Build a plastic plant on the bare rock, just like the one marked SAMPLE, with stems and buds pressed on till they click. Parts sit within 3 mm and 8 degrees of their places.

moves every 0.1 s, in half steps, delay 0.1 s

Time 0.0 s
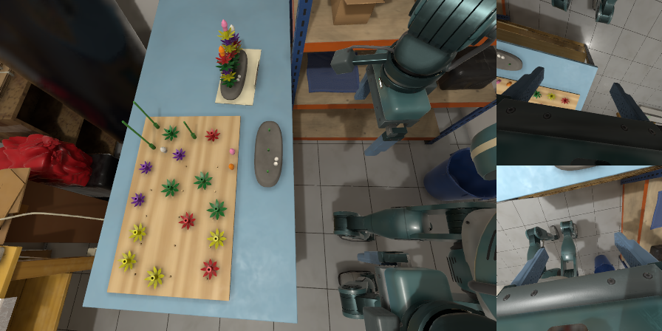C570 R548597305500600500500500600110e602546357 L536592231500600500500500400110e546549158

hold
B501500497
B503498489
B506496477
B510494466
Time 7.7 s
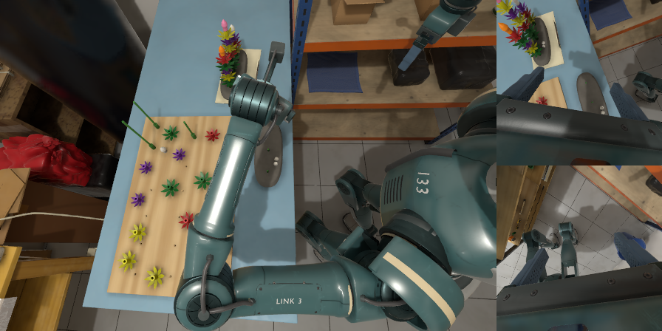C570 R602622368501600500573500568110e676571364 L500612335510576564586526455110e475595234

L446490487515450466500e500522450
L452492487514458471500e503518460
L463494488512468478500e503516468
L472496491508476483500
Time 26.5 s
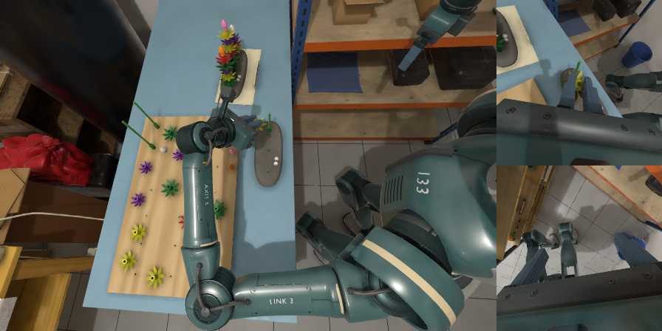C570 R602622368501600500573500568110e676571364 L495630332553565555572500431013e473616229

hold
L500500500
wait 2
L515500514
L527500530
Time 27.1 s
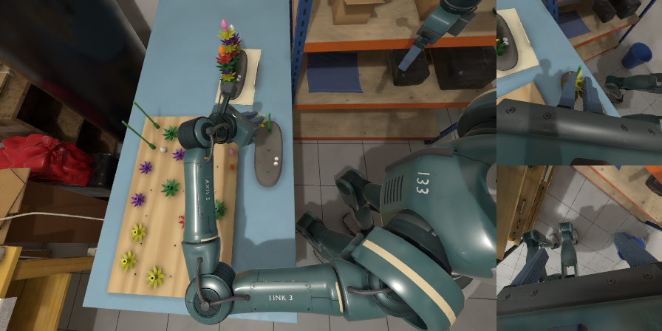C570 R602622368501600500573500568110e676571364 L496630333553564555572500431013e473615231

L535502536
L532502532
L523504522
L515506514
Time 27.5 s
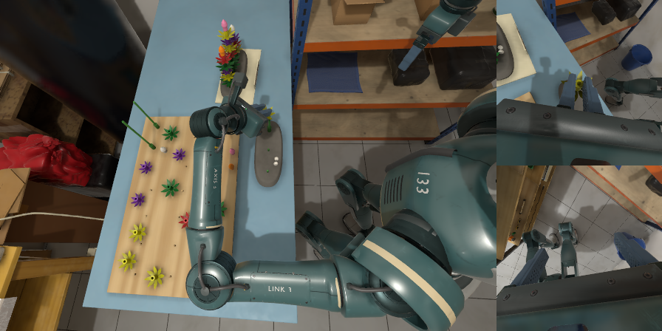C570 R602622368501600500573500568110e676571364 L502630339553564555572500431013e473615237

L509510508
L507514504
L502516501
L500516500
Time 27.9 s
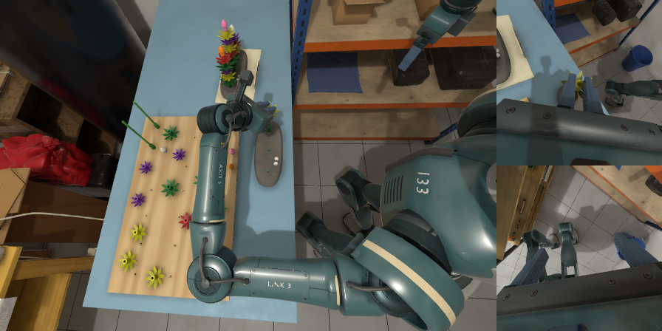C570 R602622368501600500573500568110e676571364 L504632341553564555572500431013e473616239

hold
L500504500
hold
hold
L500516500
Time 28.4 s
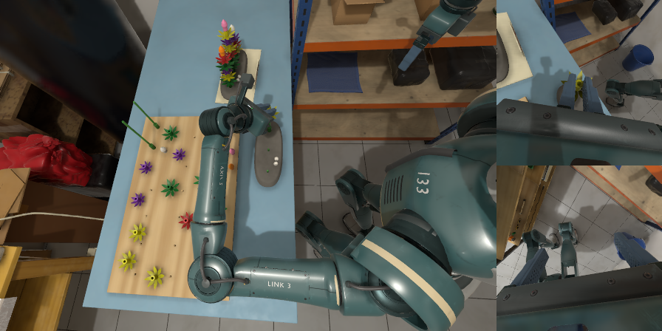C570 R602622368501600500573500568110e676571364 L504634341553564555572500431013e473617238

L500534500e500506494
L500552500
L500558500
L499558498
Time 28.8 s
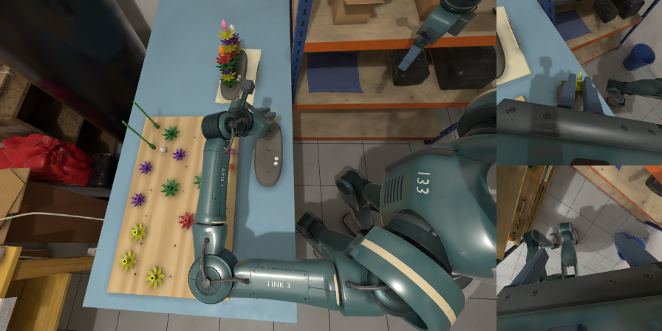C570 R602622368501600500573500568110e676571364 L504640342553564555572500431013e473619238

L499552498
L500538500
L500526500
L500514500
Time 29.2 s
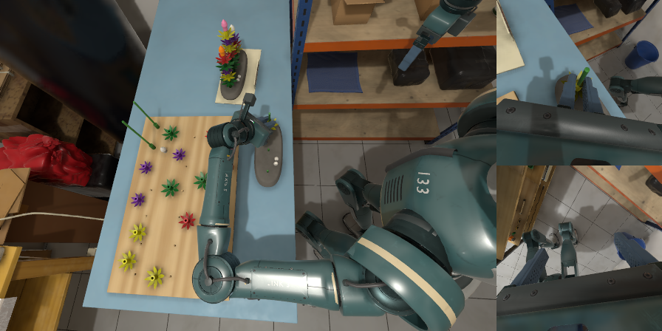C570 R602622368501600500573500568110e676571364 L504651341553564555572500431013e474623237

hold
hold
L500502500500500500517
hold
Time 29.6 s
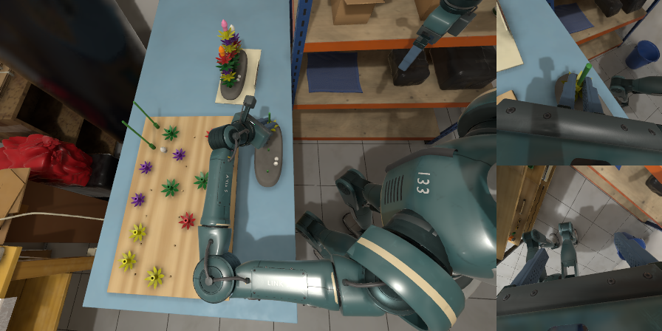C570 R602622368501600500573500568110e676571364 L504652341553564555572500431013e474624236

hold
hold
L494492493
L482480480
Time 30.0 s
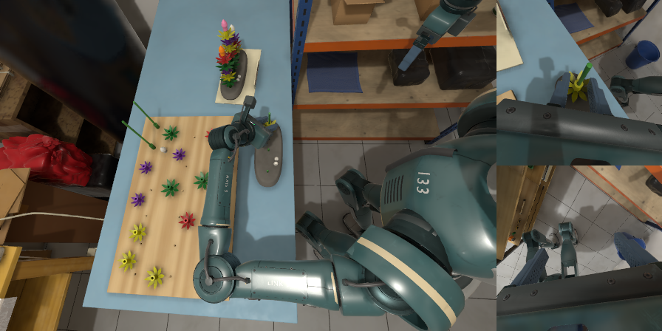C570 R602622368501600500573500568110e676571364 L504653341553564555572500431030e474624236

L465466466
L454454455
L440462457500492500500
L426482474500480500500
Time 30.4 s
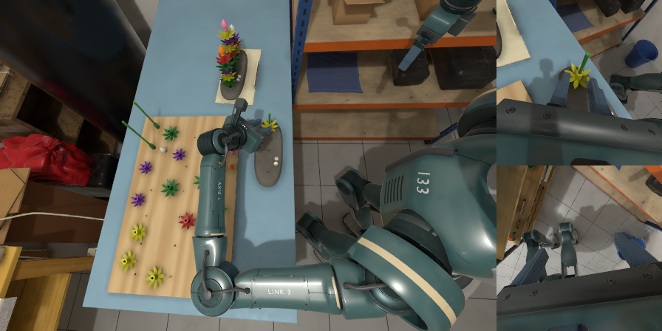C570 R602622368501600500573500568110e676571364 L498646335553564555572500431030e474622231

L420504490500470500500
L420514503500464500500
L421520507500464500500
L423522508500464500500
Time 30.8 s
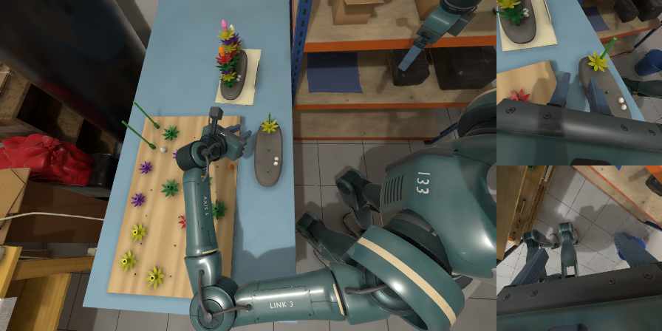C570 R602622368501600500573500568110e676571364 L482645332541564565584500446030e474621223

L421522508498464501500
L421522508498462501500
L425520507500464500500e499494498
L433518505501468502500
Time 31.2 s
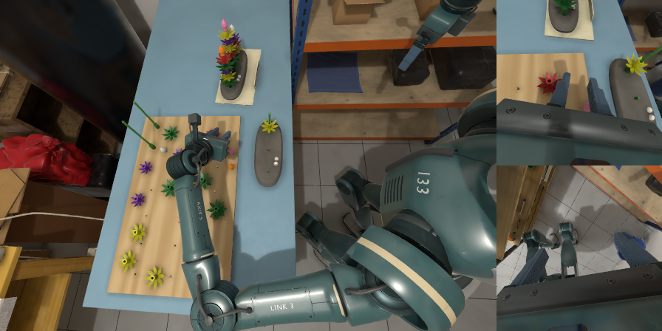C570 R602622368501600500573500568110e676571364 L465650334523564573595500470030e474621222

L449512504501476502500
L473508502
L492504500500496500500
hold
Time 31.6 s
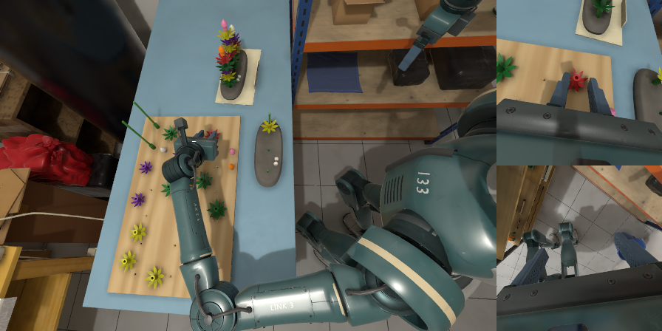C570 R602622368501600500573500568110e676571364 L455652334510564576599500486030e474620222

hold
L501514510
L502528520
L503534524
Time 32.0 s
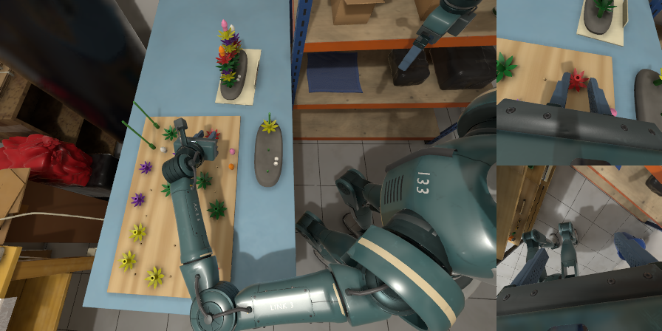C570 R602622368501600500573500568110e676571364 L455653335510564576599500487030e474621223

L504528520
L502522514
L501518512
L500512508
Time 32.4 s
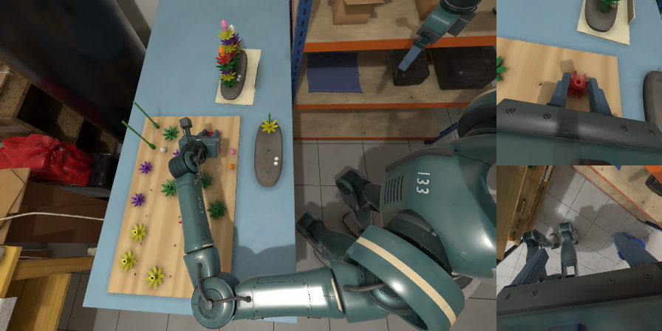C570 R602622368501600500573500568110e676571364 L455660339510564576599500487030e474623227

hold
hold
L502500499500500500470
hold
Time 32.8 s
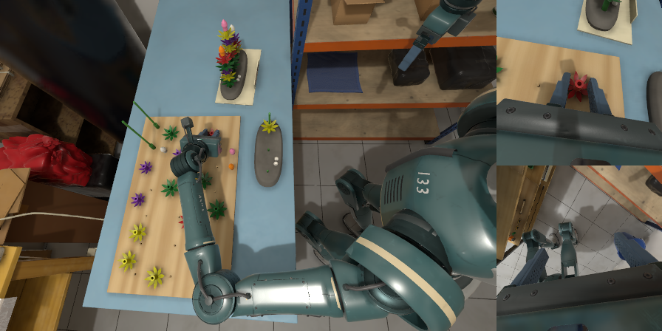C570 R602622368501600500573500568110e676571364 L455661340510564576599500487030e474624228

L500500500
hold
hold
hold
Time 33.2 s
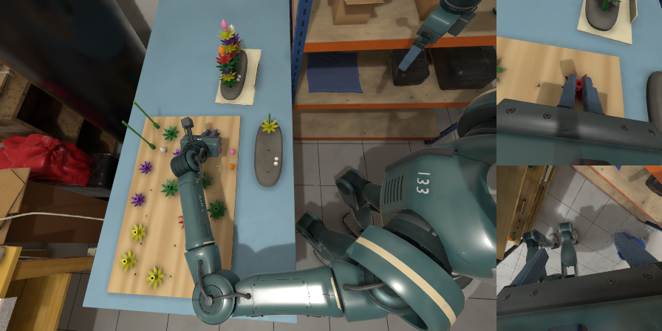C570 R602622368501600500573500568110e676571364 L455661340510564576599500487012e474624228

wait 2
L500480500
L502458499
L514438498500506500500
L530434495500514500500
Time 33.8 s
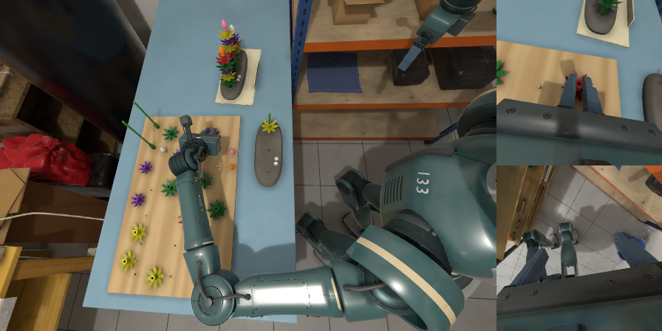C570 R602622368501600500573500568110e676571364 L455657340510564576599500487012e474623227

L548442492500522500500
L565454487500530500500
L573460487500532500500
L575462486500534500500
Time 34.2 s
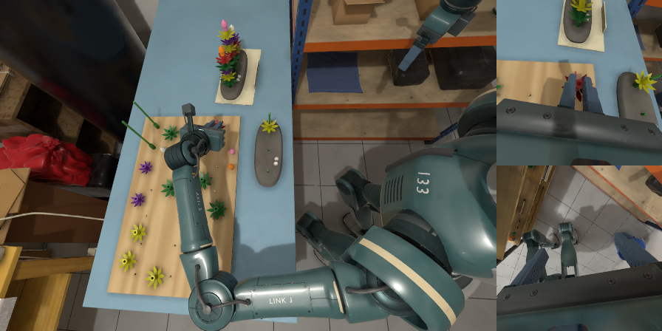C570 R602622368501600500573500568110e676571364 L465645339521564574596500473012e474619226

L576464488499534498500
L576464488499534498500e498488509
L575462486500534500500e498486513
L573462487500534500500e498490515
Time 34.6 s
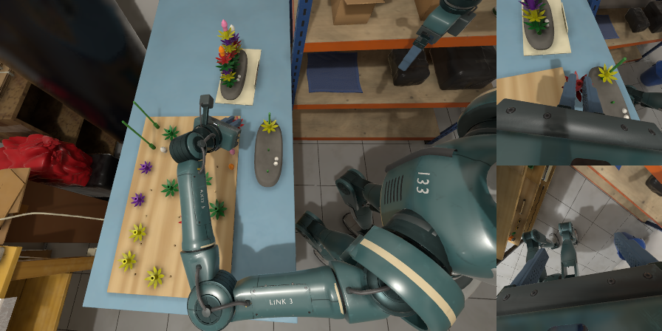C570 R602622368501600500573500568110e676571364 L481637336538564567587500450012e473617227

L566468489500530500500e498492515
L554474491499524498500
L531486493499514498500
L512492499500506500500
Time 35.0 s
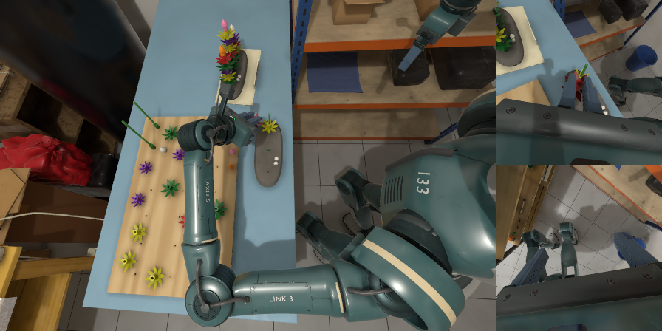C570 R602622368501600500573500568110e676571364 L494631333551564557574500433012e473615230

L502498501500502500500
L500500500
hold
hold
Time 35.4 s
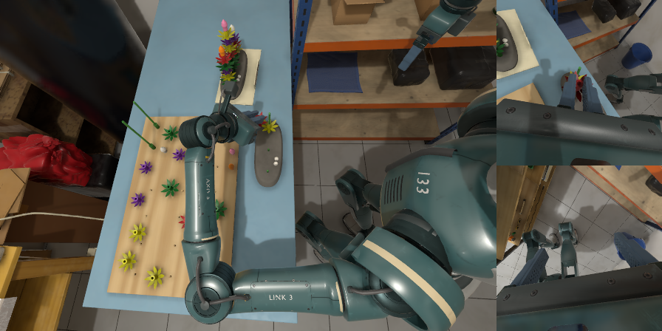C570 R602622368501600500573500568110e676571364 L496629333553564555572500431012e473615231

L513500515
L527500528
L533500534
L527500530
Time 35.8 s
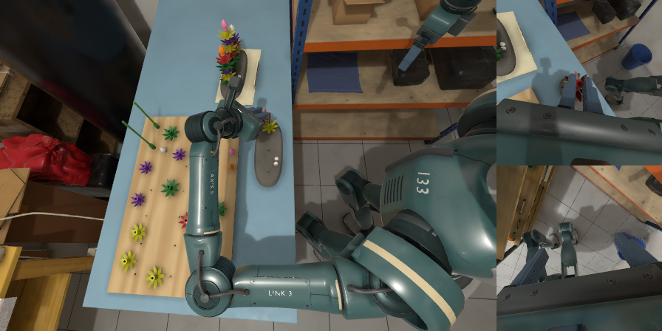C570 R602622368501600500573500568110e676571364 L500629337553564555572500431012e473615234

L521504521
L515508514
L510510507
L507512504
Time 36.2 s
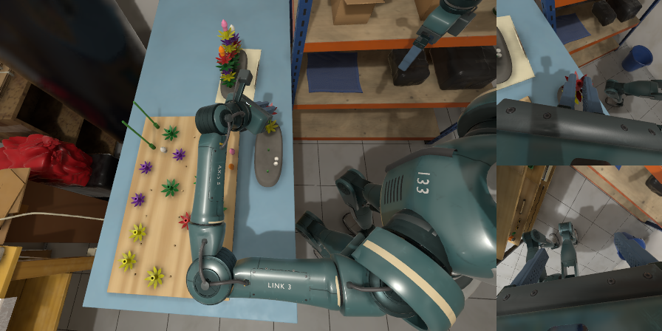C570 R602622368501600500573500568110e676571364 L504631341553564555572500431012e473615238

L502516501
L500516500
L498510501
L500504500
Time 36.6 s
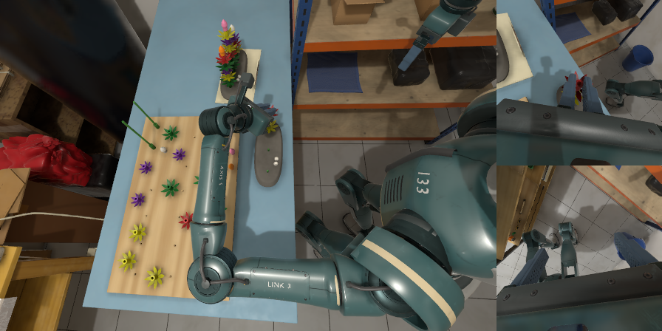C570 R602622368501600500573500568110e676571364 L504634341553564555572500431012e473617238

hold
hold
L500516500
L500536500
L500548500
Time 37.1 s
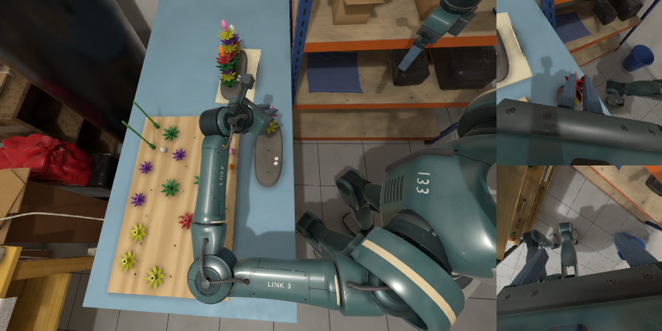C570 R602622368501600500573500568110e676571364 L504635341553564555572500431012e473617238

L498548501
L499542498
L500530500
L500514500
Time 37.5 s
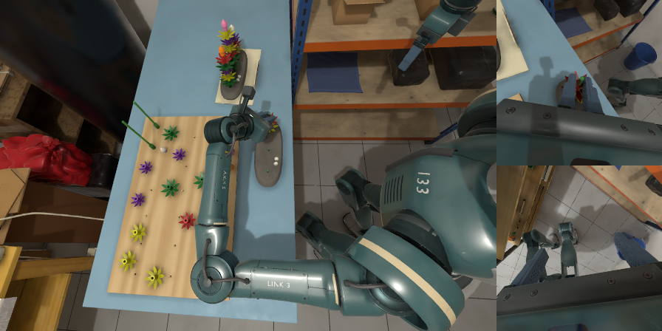C570 R602622368501600500573500568110e676571364 L504645341553564555572500431012e473621237

hold
hold
L500502500500500500518
hold
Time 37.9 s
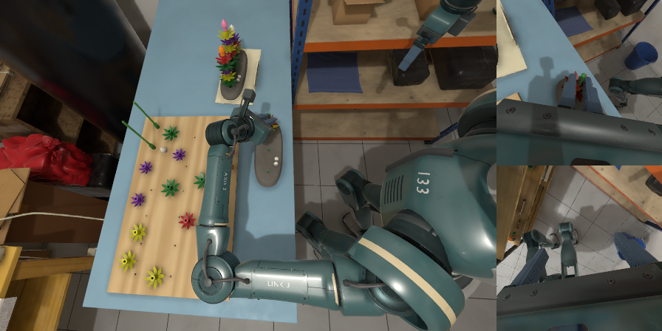C570 R602622368501600500573500568110e676571364 L504646341553564555572500431012e473622237

L500500500
hold
L494492493
L482480482
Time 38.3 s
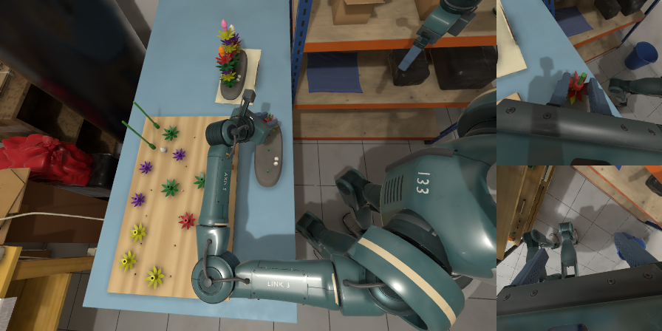C570 R602622368501600500573500568110e676571364 L504646341553564555572500431030e473622237

L468466468
L456456457e499476461
L440462453500496500500
L423480458500488500500
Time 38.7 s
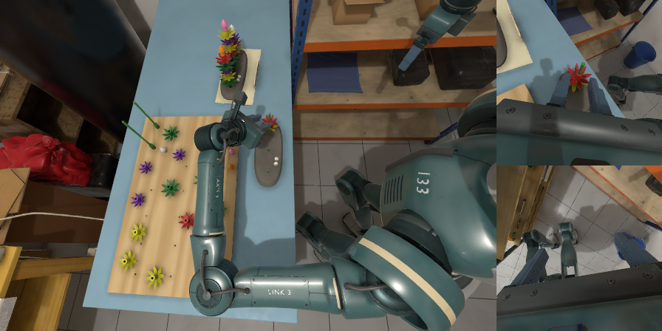C570 R602622368501600500573500568110e676571364 L498640335553564556572500431030e473619231

L411502468500482500500
L405516476500478500500
L405524482500476500500
L403526482500474500500
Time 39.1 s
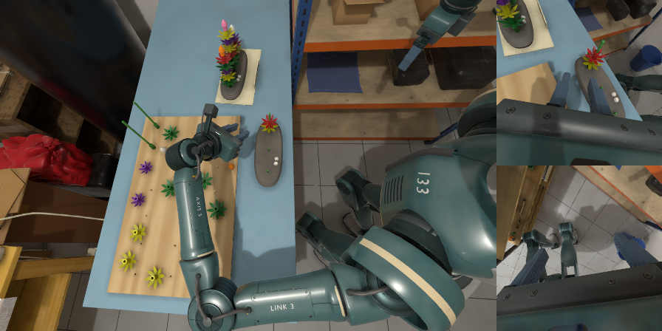C570 R602622368501600500573500568110e676571364 L481639328546564561580500440030e474618223

L403524482500474500500
L403522481500476500500
L405524482498476501500
L405524482498474501500
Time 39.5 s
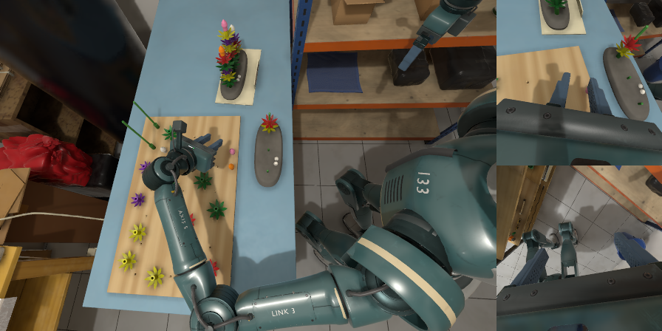C570 R602622368501600500573500568110e676571364 L460644324535564569589500455030e475620220

L405524482501474502500
L405524482501476502500
L410524483500476500500e499498511
L418520484500478500500
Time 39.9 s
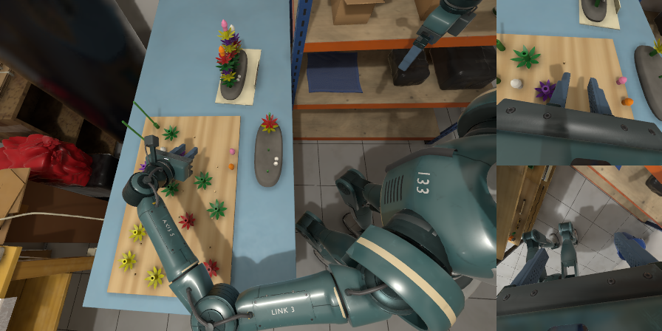C570 R602622368501600500573500568110e676571364 L440649320521564574596500472030e475621221

L438514487501484502500
L469508494
L489502499498496501500
L498500501
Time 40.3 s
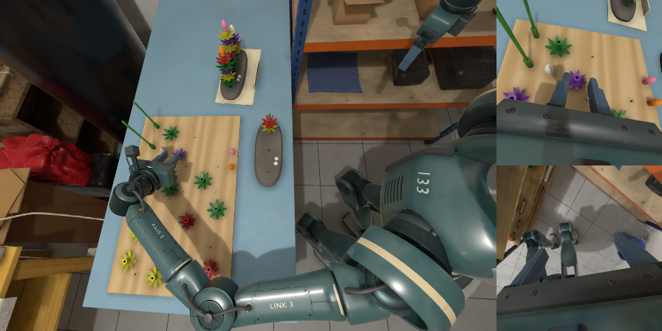C570 R602622368501600500573500568110e676571364 L427652317513564576598500483030e474621224

hold
hold
L503514510
L504528520
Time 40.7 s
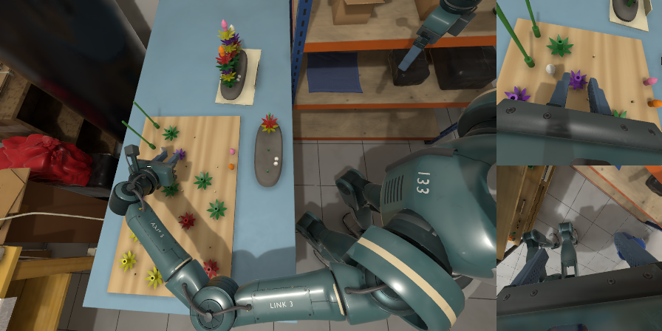C570 R602622368501600500573500568110e676571364 L427652317512565575599500484030e474621224

L505534524
L504530520
L503524516
L501520512
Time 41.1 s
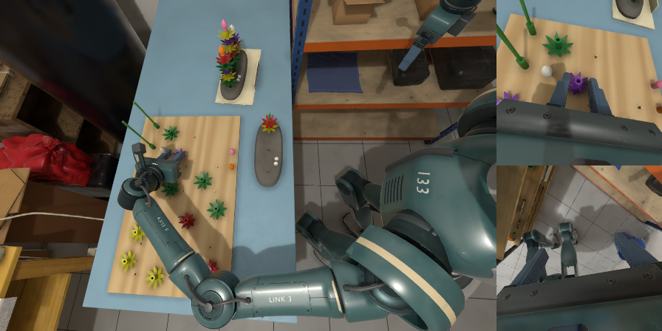C570 R602622368501600500573500568110e676571364 L428658321512565575599500484030e474623227

L502512508
hold
hold
L500498500502500499470
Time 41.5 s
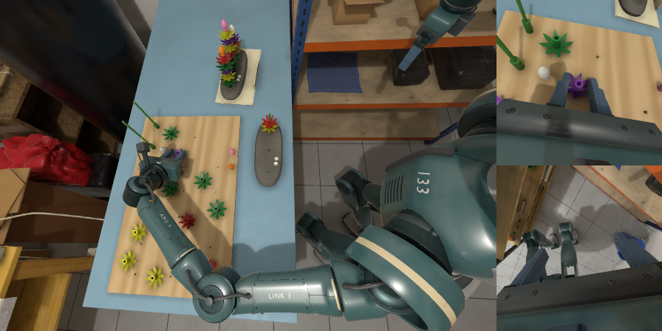C570 R602622368501600500573500568110e676571364 L428661323512565575599500484030e474624228

hold
L500500500500500500500
hold
L500500500
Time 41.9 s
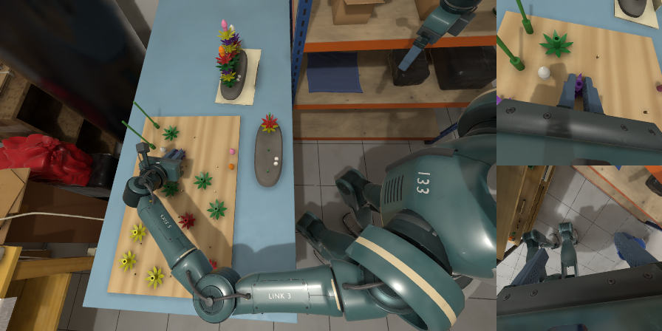C570 R602622368501600500573500568110e676571364 L428661323512564576599500484013e474624228

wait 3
L500476500
L504452501500502500500
L526436503500508500500
L552438508500514500500
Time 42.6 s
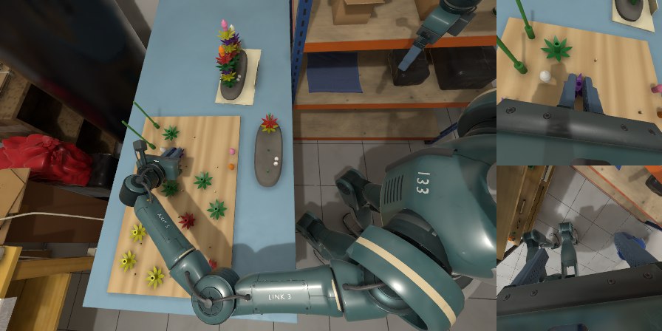C570 R602622368501600500573500568110e676571364 L428656323513564576599500483013e474623228

L579448512500520500500
L594462514500524500500
L603470516500526500500
L603470516500526500500
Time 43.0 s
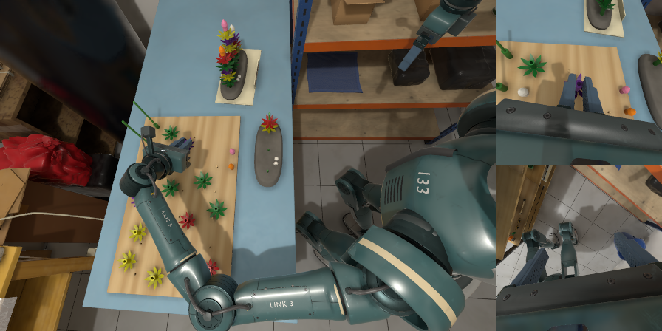C570 R602622368501600500573500568110e676571364 L443645325522564573596501471013e474619224

L603470516499526498500
L601470516499526498500
L601470516501526498500e498486507
L602470514502526499500e497484511
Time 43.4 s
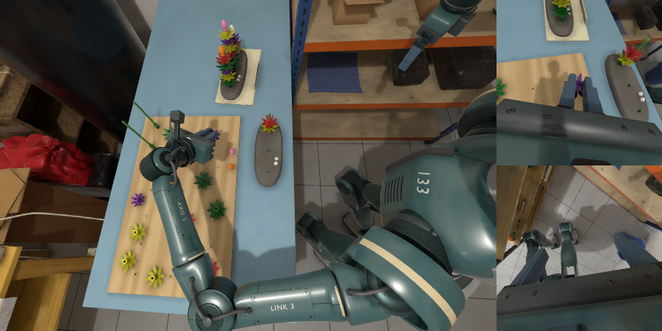C570 R602622368501600500573500568110e676571364 L465639329535565568589500454013e474618224

L600470515500526500500e497494520
L600470515500526500500e497498526
L589474513499522498500e497494526
L576478509499520498500
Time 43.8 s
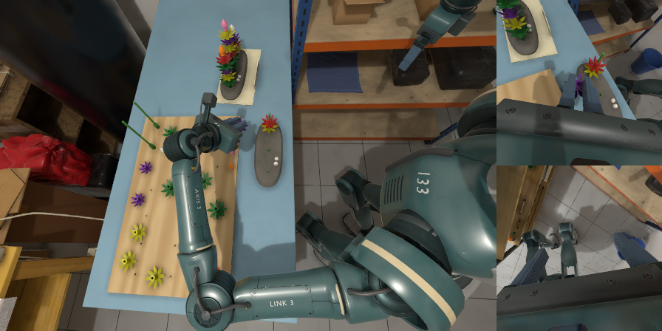C570 R602622368501600500573500568110e676571364 L486633332547564560578501438013e473616228

L545488506
L520494503500506500500
hold
hold
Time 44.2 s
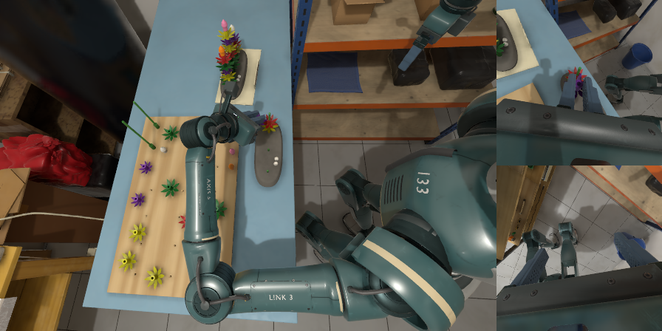C570 R602622368501600500573500568110e676571364 L497630333553564555572500431013e473615231

hold
L512500513
L525500528
L530500533
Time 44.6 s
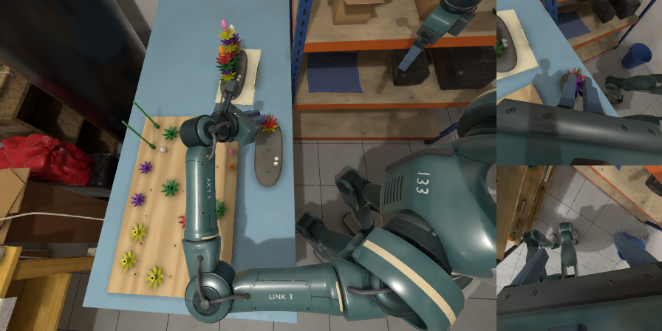C570 R602622368501600500573500568110e676571364 L497629334553564555572500431013e473615232

L525500528
L518502520
L515506514
L510510507
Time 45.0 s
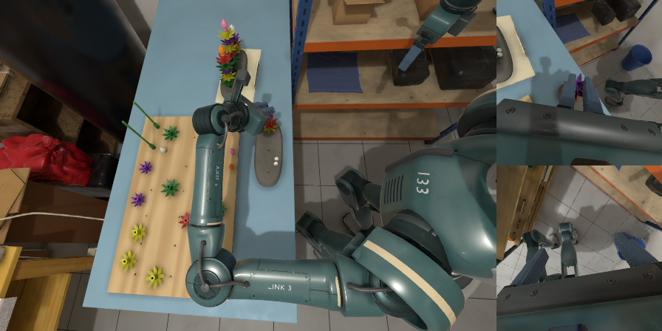C570 R602622368501600500573500568110e676571364 L503630340553564555572500431013e473615238

L507514504
L502516501
L500516500
L498512501
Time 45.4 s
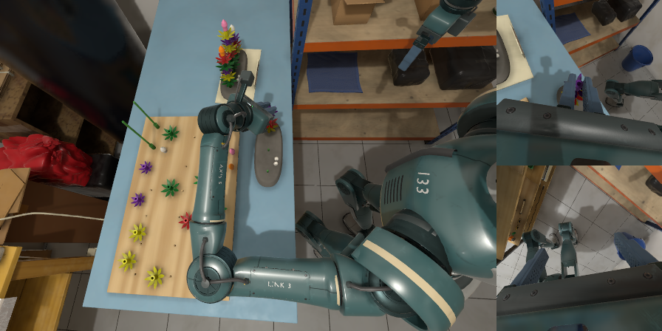C570 R602622368501600500573500568110e676571364 L504632341553564555572500431013e473616239

L500504500
hold
hold
L500516500
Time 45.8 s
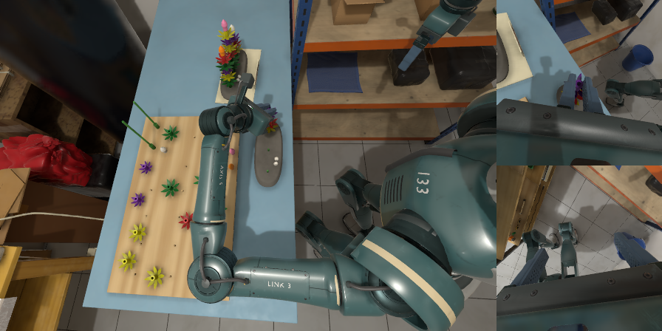C570 R602622368501600500573500568110e676571364 L504634341553564555572500431013e473617238

L500532500
L500534500
L500524500
L500512500
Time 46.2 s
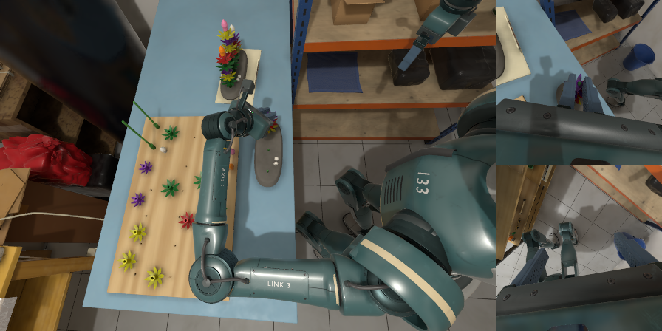C570 R602622368501600500573500568110e676571364 L504639342553564555572500431013e473619238

L499506498
hold
hold
L500502500500500500517
